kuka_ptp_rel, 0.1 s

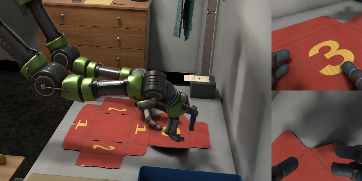R joints 4 40 60 39 -61 113, 803 -205 841, 32 2 -95, -59 -78 -21, 44, tips 0 -33 129, 12 32 131, -12 25 127. L joints -10 24 64 65 -68 21, 730 -33 800, 76 -48 -44, -57 -82 -10, 78, tips 0 47 146, 12 -47 147, -12 -50 147. Torso joints 538. Camera 768 -1385 1486, -11 92 -38, 99 14 3

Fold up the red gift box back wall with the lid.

R: PTP_REL {A1 1.42, A2 0.01, A3 -0.42, A4 3.62, A5 -1.90, A6 -4.18}
R: GRIP(42.8)
R: SET_middle({middle_x 0.0, middle_y 6.2, middle_z 2.1})
L: PTP_REL {A1 -0.01, A2 0.07, A3 -0.03, A4 -0.11, A5 -0.14, A6 -0.03}
L: GRIP(81.5)
